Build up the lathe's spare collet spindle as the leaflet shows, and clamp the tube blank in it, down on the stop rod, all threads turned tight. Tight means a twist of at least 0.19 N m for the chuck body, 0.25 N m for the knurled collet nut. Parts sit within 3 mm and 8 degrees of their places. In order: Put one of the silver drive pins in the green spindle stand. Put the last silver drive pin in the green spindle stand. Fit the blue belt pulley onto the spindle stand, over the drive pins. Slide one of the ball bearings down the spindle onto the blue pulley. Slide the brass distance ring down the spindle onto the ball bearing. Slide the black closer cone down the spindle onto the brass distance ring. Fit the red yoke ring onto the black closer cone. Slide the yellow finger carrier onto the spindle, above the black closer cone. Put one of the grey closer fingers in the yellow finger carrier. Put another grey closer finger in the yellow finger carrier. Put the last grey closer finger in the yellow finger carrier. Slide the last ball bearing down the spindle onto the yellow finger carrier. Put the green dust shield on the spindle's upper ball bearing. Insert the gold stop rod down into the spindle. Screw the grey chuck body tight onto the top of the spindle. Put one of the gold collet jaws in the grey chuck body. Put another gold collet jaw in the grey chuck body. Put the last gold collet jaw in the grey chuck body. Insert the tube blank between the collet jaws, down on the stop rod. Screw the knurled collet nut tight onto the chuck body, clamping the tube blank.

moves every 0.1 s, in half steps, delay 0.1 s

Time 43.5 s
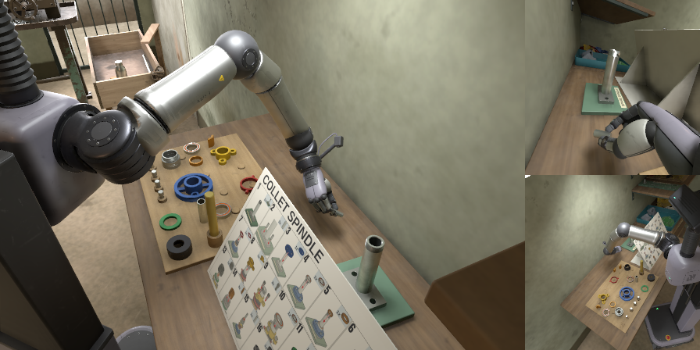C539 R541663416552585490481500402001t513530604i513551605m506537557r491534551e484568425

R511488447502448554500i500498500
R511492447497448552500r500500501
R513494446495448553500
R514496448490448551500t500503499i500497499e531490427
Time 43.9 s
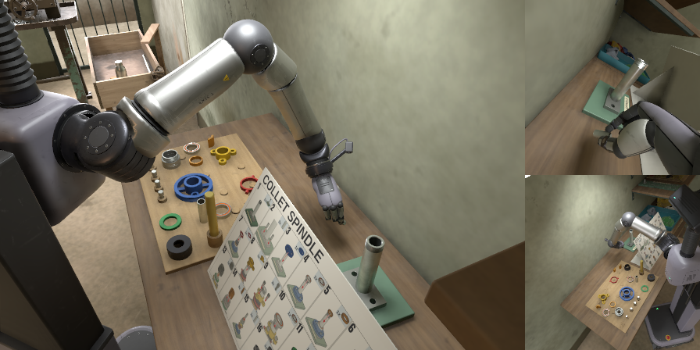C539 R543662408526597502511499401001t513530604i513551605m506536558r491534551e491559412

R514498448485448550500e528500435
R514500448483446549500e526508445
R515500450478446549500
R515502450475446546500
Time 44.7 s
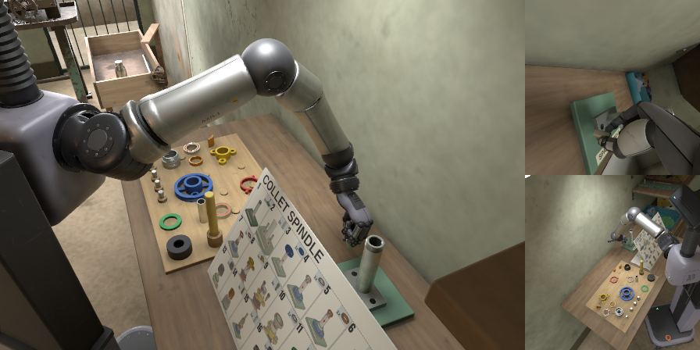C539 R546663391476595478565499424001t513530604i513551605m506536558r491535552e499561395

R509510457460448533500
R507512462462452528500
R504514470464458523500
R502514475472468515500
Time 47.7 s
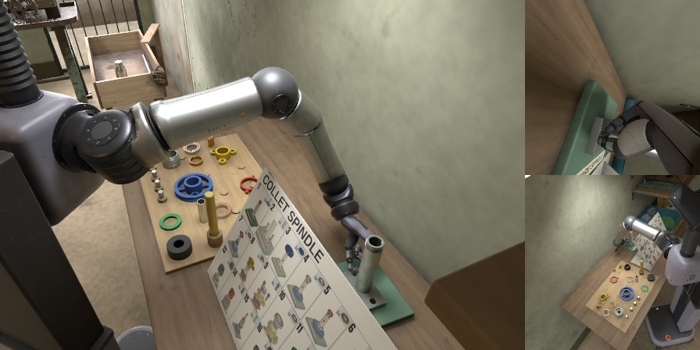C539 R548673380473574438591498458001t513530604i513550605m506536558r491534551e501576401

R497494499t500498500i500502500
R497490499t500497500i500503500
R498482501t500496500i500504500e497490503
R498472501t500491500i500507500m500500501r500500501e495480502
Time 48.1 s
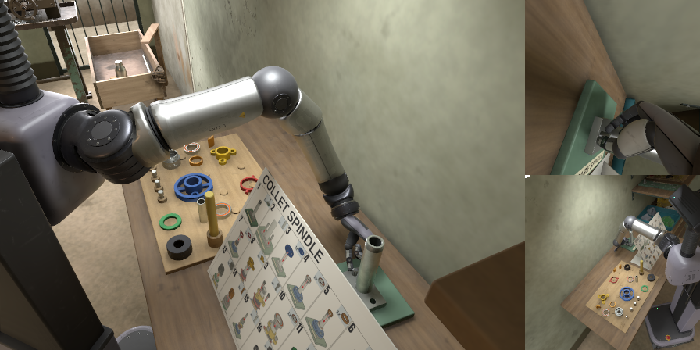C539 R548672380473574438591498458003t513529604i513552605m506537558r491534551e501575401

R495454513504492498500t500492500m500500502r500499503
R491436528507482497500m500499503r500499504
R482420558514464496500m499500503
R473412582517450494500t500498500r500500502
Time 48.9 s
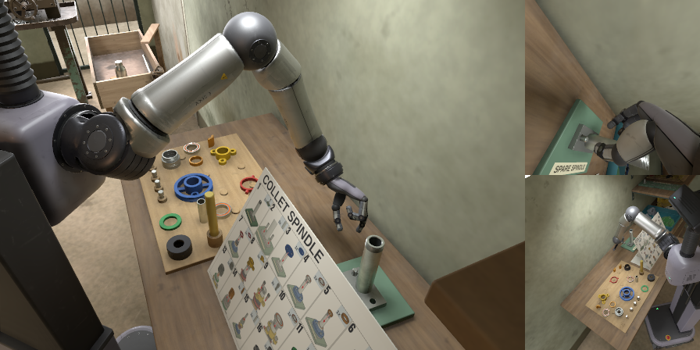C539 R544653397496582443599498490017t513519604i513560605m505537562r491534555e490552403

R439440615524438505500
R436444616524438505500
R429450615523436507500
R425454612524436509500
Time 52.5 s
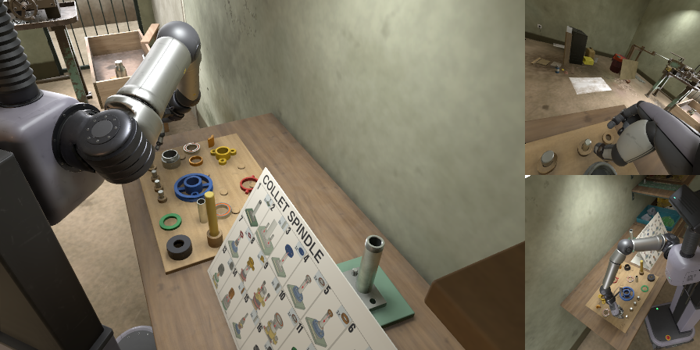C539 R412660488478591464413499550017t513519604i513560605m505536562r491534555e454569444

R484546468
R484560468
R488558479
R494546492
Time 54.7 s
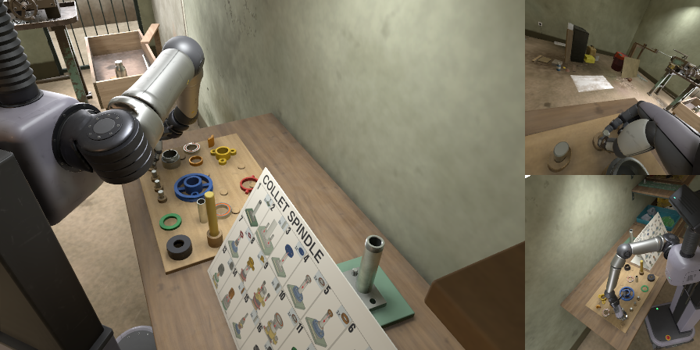C539 R410673483479591463413500550002t513529605i513550606m505536562r491534555e454577446

Rt501509497i501492497m500500497r500500497
Rt501510497
Rm500500497
Rt501508498m500500497r500500498
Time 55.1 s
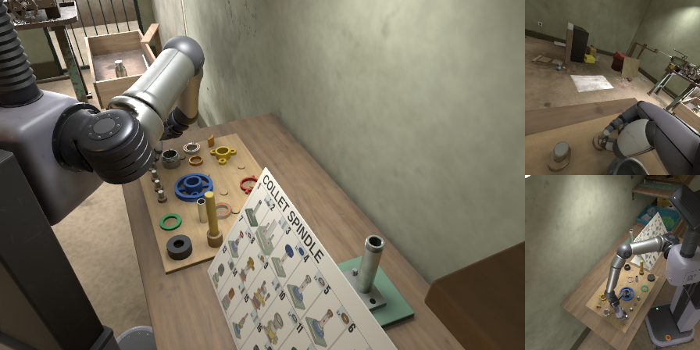C539 R410673483479591463413500550001t513530604i513550605m505537560r491534553e454577446

Ri502491497r500500498
hold
Ri501492497m500500497r500500498
hold
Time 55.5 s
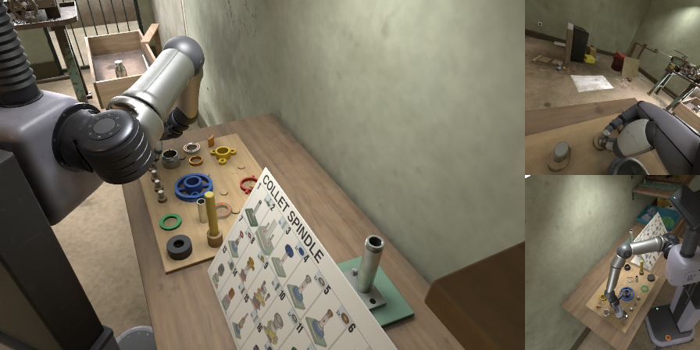C539 R410673483479591463413500550001t513529604i514549605m505537557r491534551e454577446

R499496498i501493498r500501498
R499486498t501506498i501495498m500501498
R497474499t501505499i501495499m500501499r500501499
R497462499i500496499m500500501r500501500
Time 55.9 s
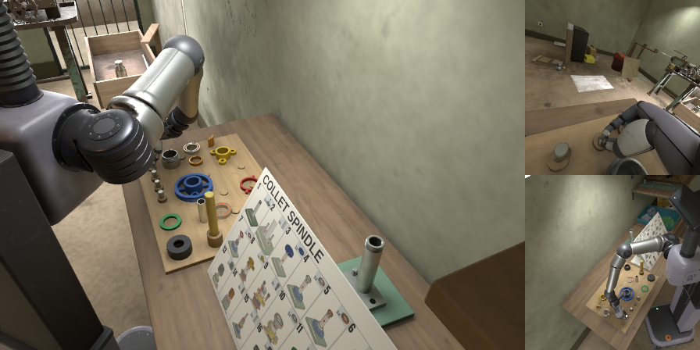C539 R410672483479591463413500550001t513530604i514550605m505537554r491535549e454576446

R497448499t500504499r500500501
R500424500i500496499m500499502r500500502e491436484
R499398498t501503499m500500502
R499380498m500500502r500500502
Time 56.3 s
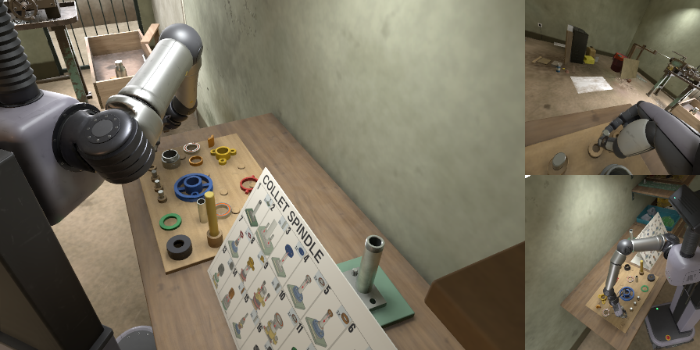C539 R410663483479591463413500550001t513529605i513550606m505537556r491535550e454570444

R497374499i501496499m500500502
R497372499t500503499
R499372498
R498370496i500497499m500500501r500500501
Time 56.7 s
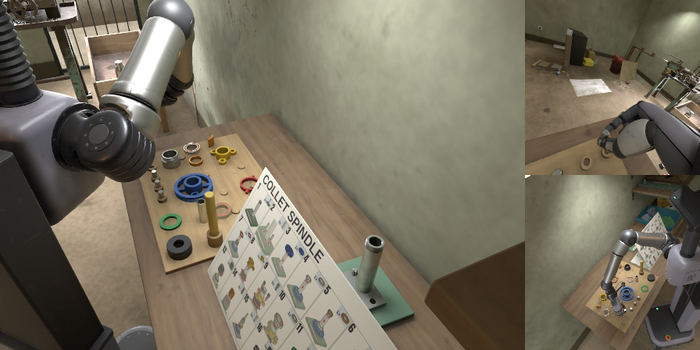C539 R410643483479591464413500550002t513529605i513550606m505537558r491535551e453555439

R497370499e480430450
R497370497e476436452
R497372499
R497370499
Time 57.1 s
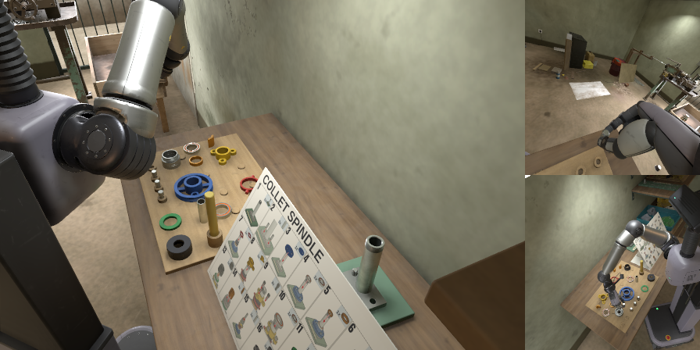C539 R410622483479591464413500550002t513529604i513550605m505537558r491535552e450543431

R499372498
R499370498
R499378498
R499412498
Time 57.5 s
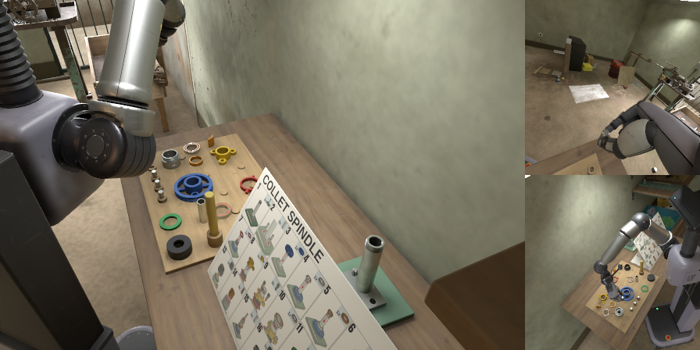C539 R410601483479591463413500550002t513529604i513550605m505537558r491535552e448535423

R497452499
R497482499
hold
hold
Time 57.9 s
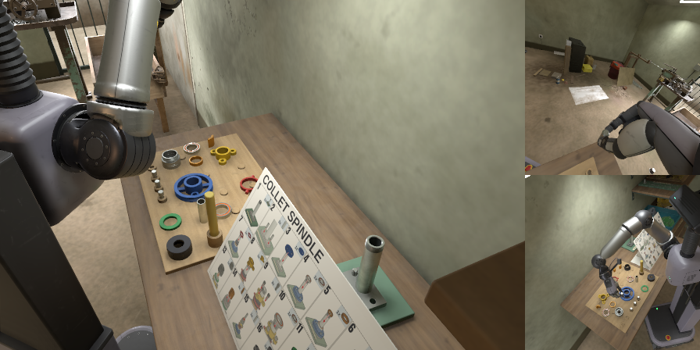C539 R410593483479591463413500550002t513529604i513550605m505537558r491535552e447533420

hold
B498497498
B493488493
B485476486
B477465479
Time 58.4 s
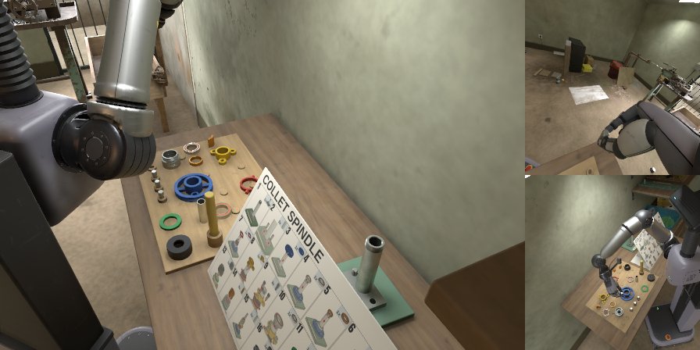C539 R411593482479591463414501551002t513529604i513550605m505537558r491535552e449533418

B470456473
B466450469
B465449468
B467451470
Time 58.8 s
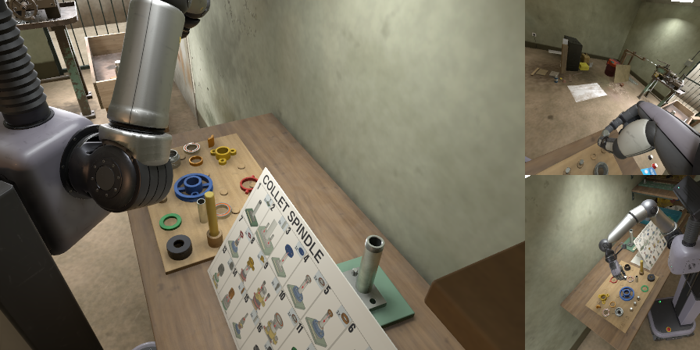C539 R431593462476591465418500557002t513529604i513550605m505537558r491535552e463532396

B471456473
B477464478
B484475484
B491487492
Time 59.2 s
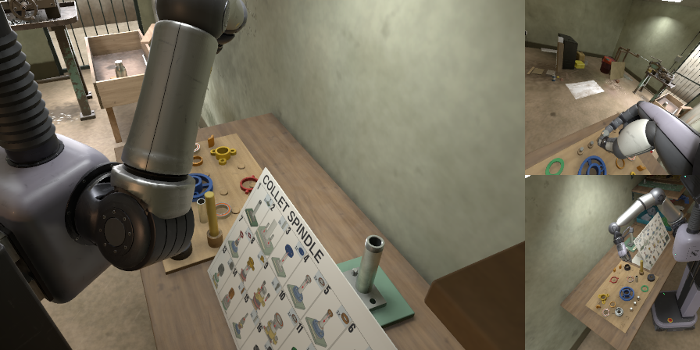C539 R451593439473591467422500563002t513529604i513550605m505537558r491535552e476533372

hold
hold
hold
hold
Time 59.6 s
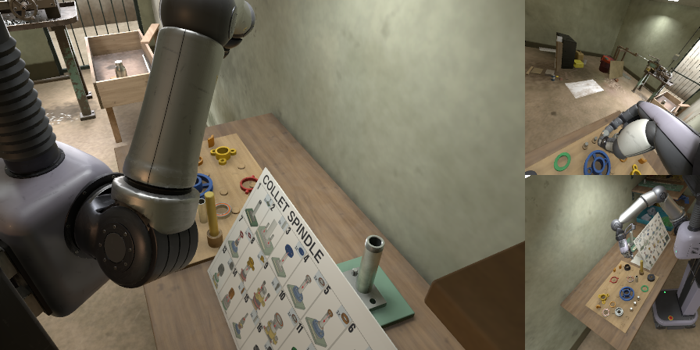C539 R453593436473591467423500564002t513529604i513550605m505537558r491535552e478533367

hold
hold
hold
hold
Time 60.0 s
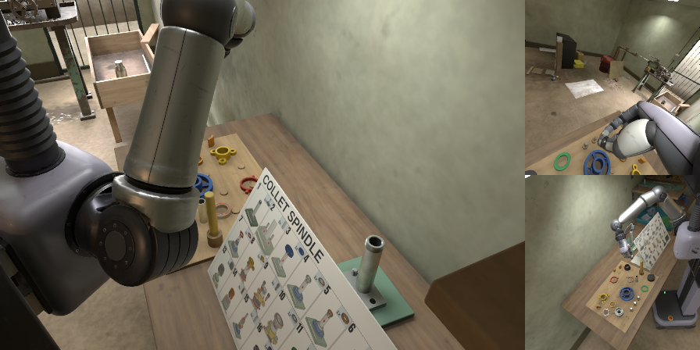C539 R453593436473591467423500564002t513529604i513550605m505537558r491535552e478533367

hold
hold
hold
R502500499
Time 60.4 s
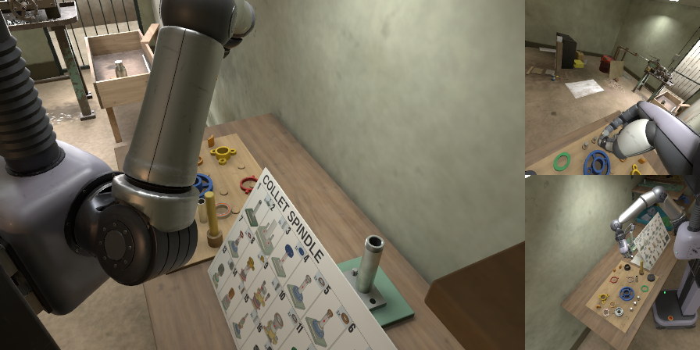C539 R453593436473591467423500564002t513529604i513550605m505537558r491535552e478533367

R515502500500504500500
R539508498498512501500e508500494
R570514495498520501500e513498490
R603518489498528501500e518498486
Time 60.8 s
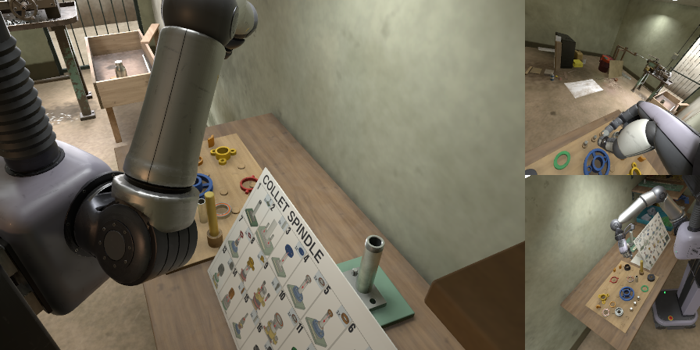C539 R455593436472590468425500566002t513529604i513550605m505537558r491535552e479533367

R632524481498536501500e527496481
R656528467496544502500e531498477
R676532452496552502500e535498471
R691532432498558501500e538498468
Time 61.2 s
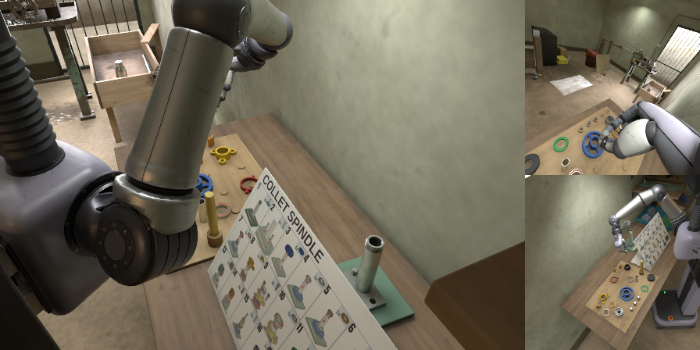C539 R474597434466590472438500579002t513529604i513550605m505537558r491535552e483532364

R699534411498564501500e538498463
R701534391500568500500e539498461
R695534372500570500500e539498459
R683530355499570498500e537500455
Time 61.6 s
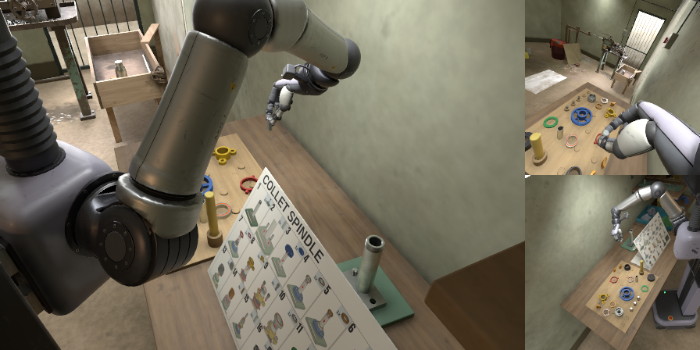C539 R506603422457589485468501595002t513529604i513550605m505537558r491535552e490532359

R664528343499570498500e533500457
R642526338500566496500e530500458
R619524340500562496500e525500463
R595520350499556494500e521502464
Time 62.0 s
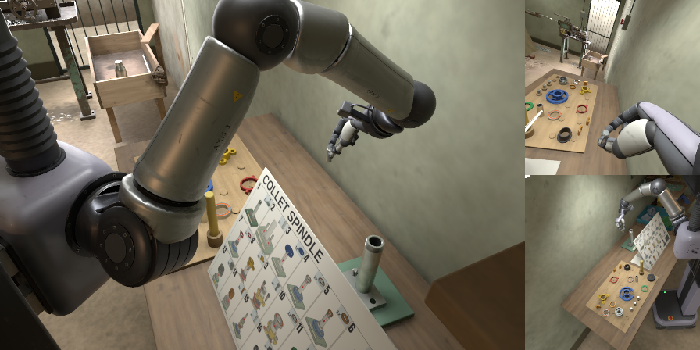C539 R534608399454589503507500600002t513529604i513550605m505537558r491535552e496532351

R574516366498548495500e517502470
R554512390498538495500e514502476
R535508416497528497500e510502483
R520504447498518496500e507502490
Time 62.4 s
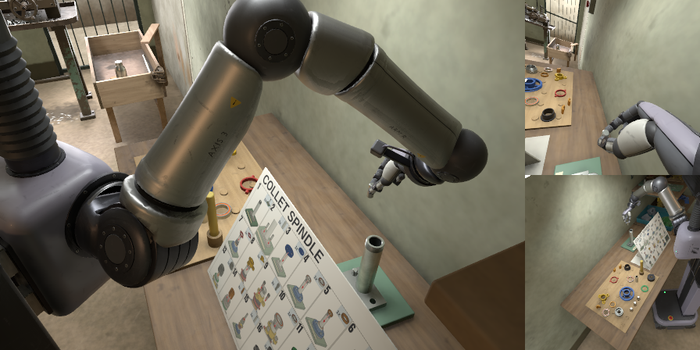C539 R549611376459590516535500594002t513529604i513550605m505537558r491535552e499532346

Re504502494
R502500490
hold
hold
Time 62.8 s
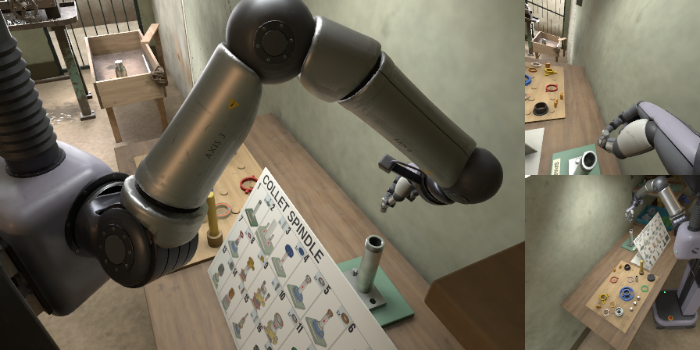C539 R551612370462591518542500591002t513529604i513550605m505537558r491535552e499532344

R497502499
R501514493
R503532483
R509552467
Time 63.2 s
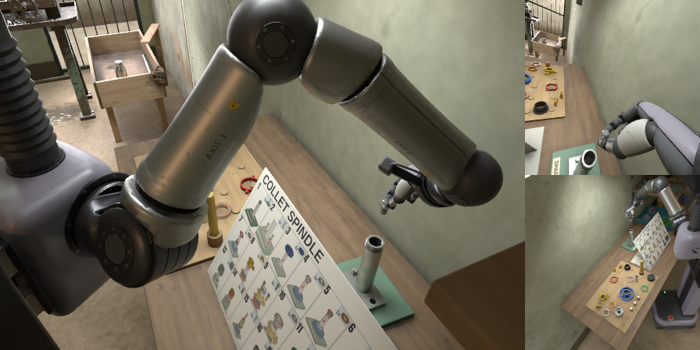C539 R552613369462591518542500591002t513529604i513550605m505537558r491535552e500533344

R516570453
R523582439e561546470
R528592431498500501500
R531596427
